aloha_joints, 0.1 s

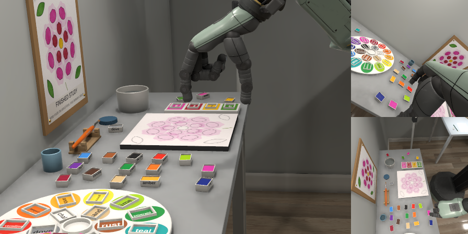R joints -52 28 98 -30 -99 39, 533 426 170, 3 -1 -100, 100 0 3, 62, tips 20 0 149, 20 109 150, 8 53 89, -13 49 80. Torso joints 652. Camera 356 1390 425, 25 -93 -29, -97 -24 -5
[-0.900, 0.486, 1.719, -0.523, -1.728, 0.685, 0.54, 0.020, 0.000, 0.149, 0.020, 0.109, 0.150, 0.008, 0.053, 0.089, -0.013, 0.049, 0.080, 0.652]

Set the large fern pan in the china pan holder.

[-0.833, 0.413, 1.868, -0.524, -1.762, 0.579, 0.42, 0.020, 0.010, 0.149, 0.020, 0.098, 0.150, 0.008, 0.052, 0.090, -0.013, 0.048, 0.080, 0.652]
